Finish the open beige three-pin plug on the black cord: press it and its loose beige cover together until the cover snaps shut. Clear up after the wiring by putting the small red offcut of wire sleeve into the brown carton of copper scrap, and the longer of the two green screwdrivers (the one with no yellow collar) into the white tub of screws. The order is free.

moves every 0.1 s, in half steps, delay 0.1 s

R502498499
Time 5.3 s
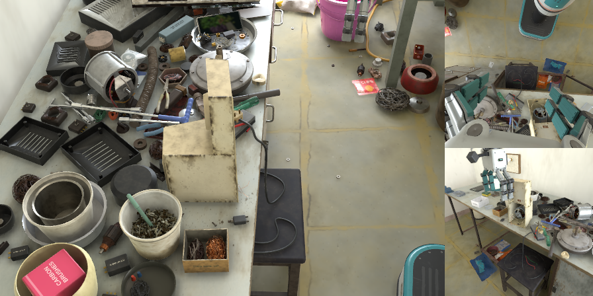C547 R564682512500600500475500403120e667591454

R496504502501498502500
R486514509502494504492
R468532517501490506500
R451550528500484509492
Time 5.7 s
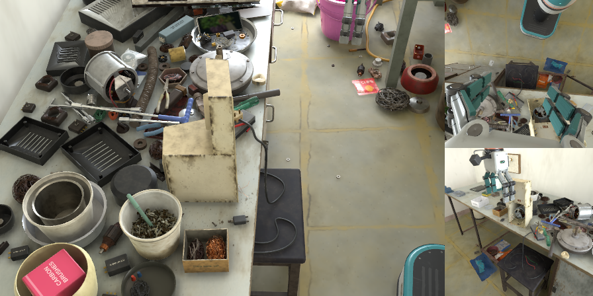C547 R560686514498600501479500402112e663591456

R440564536502480513500
R434568538502478514493
R433568537502478514500
R432568538502478514493
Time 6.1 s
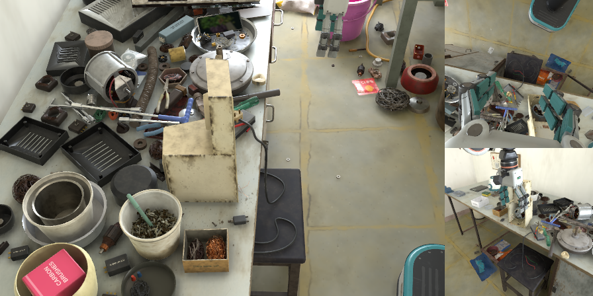C547 R546701522488599500495500400099e649595465

R432570538500478513500
R432570539500478513493
R432570539499478516500
R433568537499478516494
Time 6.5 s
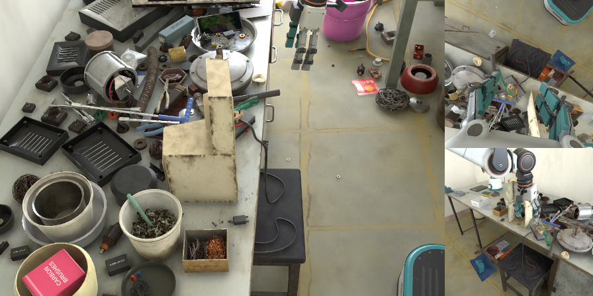C547 R530718531478598497512499401086e634604476

R433568537498478514500
R432568538498478514493
R432570538497478512500
R433568537497478512494
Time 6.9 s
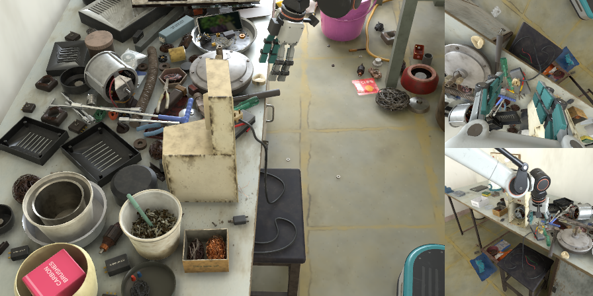C547 R514734539470595490530499404074e619617487

R435568536495478513500
R438564532495480513500
R450550526496484511500
R468532517499490507500
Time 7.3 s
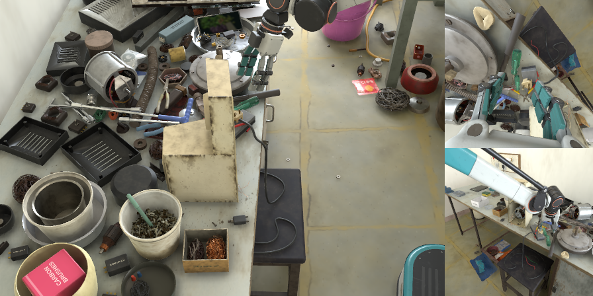C547 R500749546464591482544499410068e608634498

R484514508500494504500
R496500500499498503497
R502496499
R502496499
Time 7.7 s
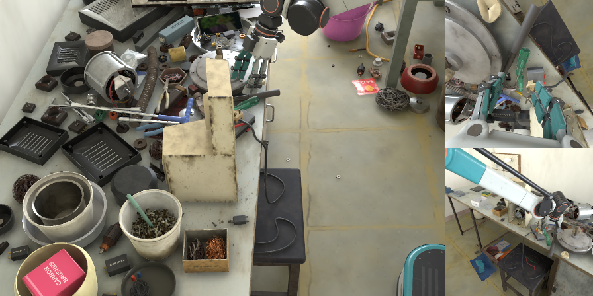C547 R498751548462590480546500411068e607638499

hold
hold
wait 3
R503494496
R503492496
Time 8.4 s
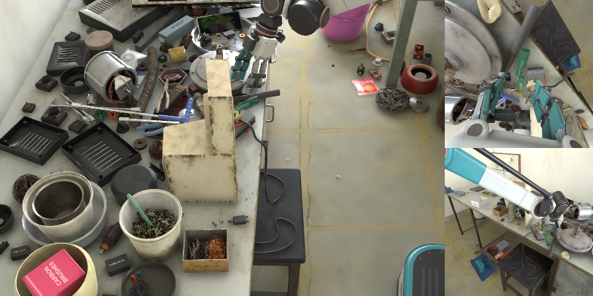C547 R498751548462590480546500411065e607637499

hold
hold
hold
R501502497500500504497
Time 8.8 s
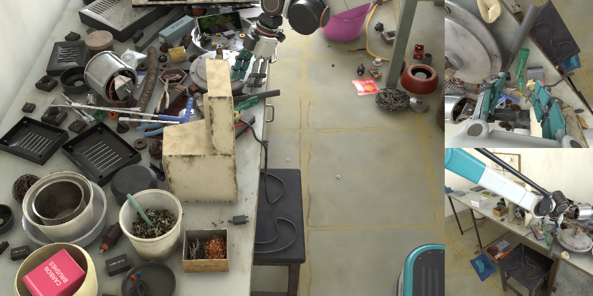C547 R498751548462590480546500411065e607637499

R501506497499498512485
R498514496494498520500
R496524497492498529474
R496528495491498533500
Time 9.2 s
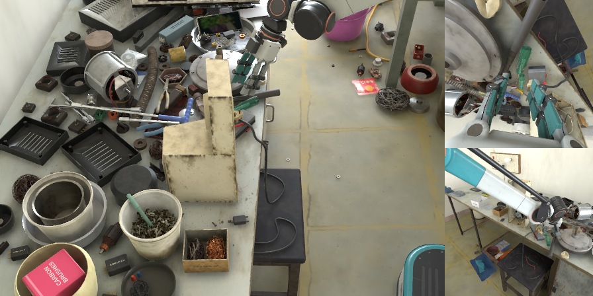C547 R497755547450583476547503412039e608639502

R497526495491498533491
R498524496492500529500
R499524498493500521500
R501524497494500512500
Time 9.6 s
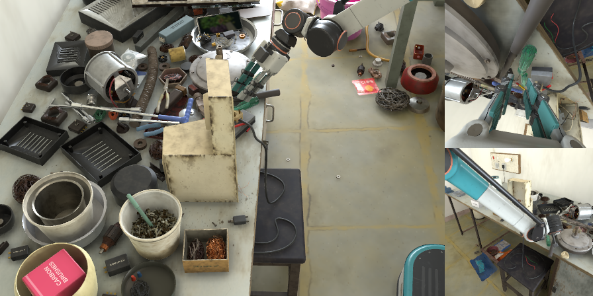C547 R497761547434569471546508412030e607645507

R501522497498500505500
R501522497
R501522497
R501522497
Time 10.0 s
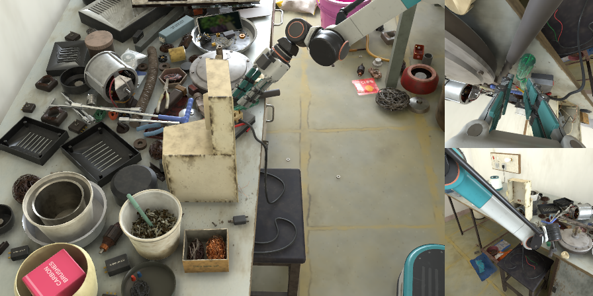C547 R497767547432567471546508411030e606649509

R501518497
hold
hold
R502498499500500500484
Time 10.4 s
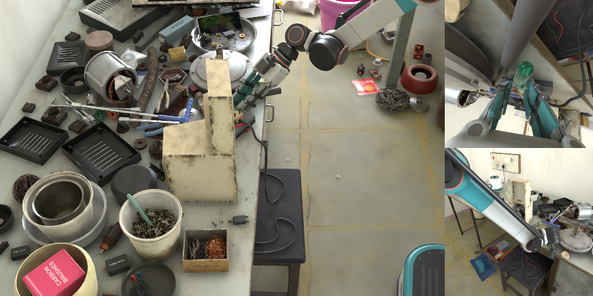C547 R497769546432567471546508411030e605651509

hold
hold
hold
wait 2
R504496500501500497500
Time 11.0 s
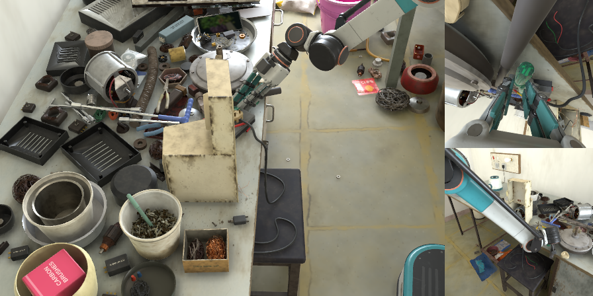C547 R497769546432567471546508411025e605651509

R510492502502502495500
R514490502505502493500
R514488502505502493500
R514486502506502490500
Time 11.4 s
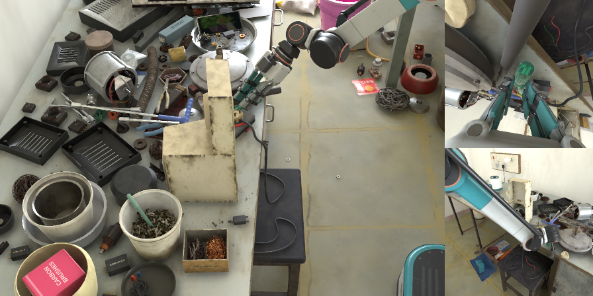C547 R499768547435571473545508411025e606648508

R514482502507500488500
R516478506507500483500
R519474507508500480500
R526470512508502480500
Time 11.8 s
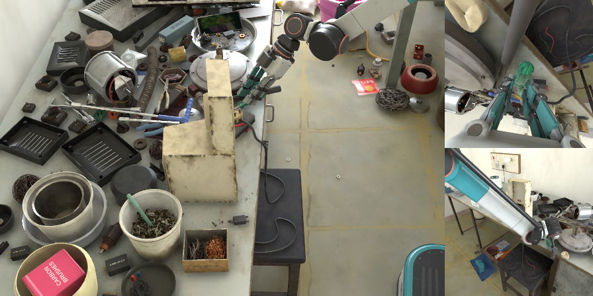C547 R502764549444580477546507412025e608642505

R532464516507502483500
R535452517503502483500
R532440516501502479500
R523450511500500482500
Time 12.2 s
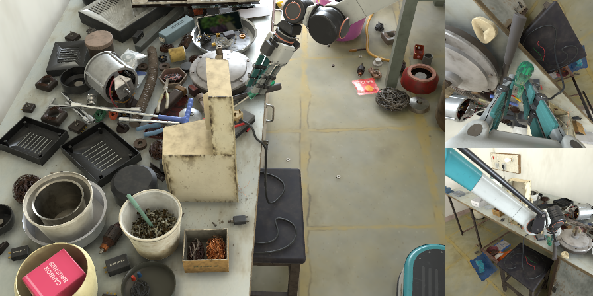C547 R509755553456588481546503411025e612635503

R513468505499500489500
R505484502
R502492499499500498500
hold
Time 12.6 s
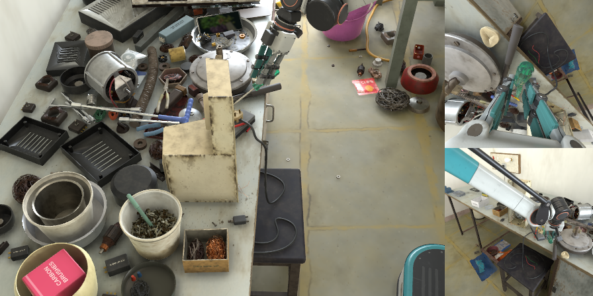C547 R511751554461590480546500411025e613633502

hold
hold
hold
R512488503
R526478508499502503500
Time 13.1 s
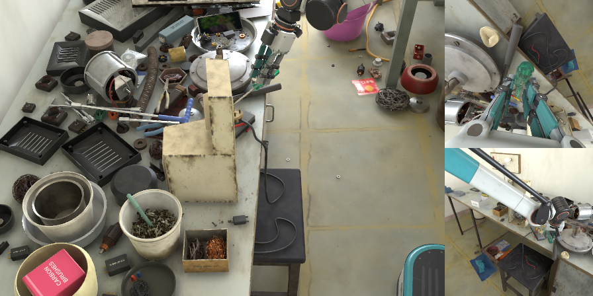C547 R512750554461590480546500411025e613632502

R546462504499506503500
R558452492499510498500
R548456457498520492500
R531468421499528485500
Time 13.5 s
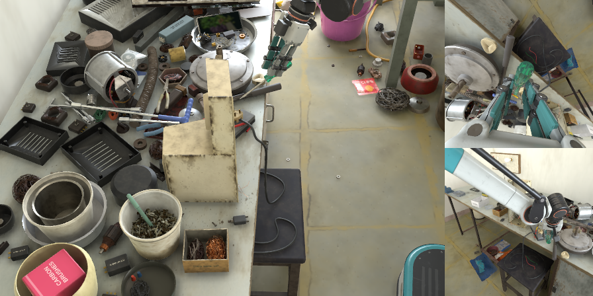C547 R522742551460590482537498407025e621622497

R521476405499532480500
R518476405498532481500
R519476406494530483500
R519476406492532484500
